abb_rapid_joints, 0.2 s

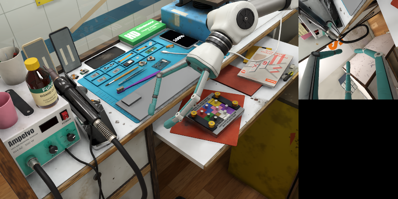R joints 126 38 -97 110 -56 32 30, 573 173 872, 5 85 -53, -89 -20 -41, 48, tips 0 -30 199, 26 15 200, -26 15 200. Torso joints 78. Base. Camera 236 498 1339, 57 -49 -65, -70 -71 -8
MoveAbsJ [125.5,38.3,-97.4,109.6,-56.1,32.3,30.0], vmax, fine, tool0;
g_MoveTo 47.9;
Set_thumb [0.0,-30.2,199.4];
Set_index [26.5,15.1,199.8];
Set_middle [-26.3,15.2,199.6];
Set_torso [78.3];
Set_base [0.0,0.0,0.0];

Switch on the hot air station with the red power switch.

MoveAbsJ [116.1,33.1,-91.3,110.0,-60.5,17.1,20.1], vmax, fine, tool0;
g_MoveTo 47.8;
Set_index [26.5,15.2,199.7];
Set_middle [-26.5,15.4,199.6];
Set_base [0.0,-0.2,0.0];
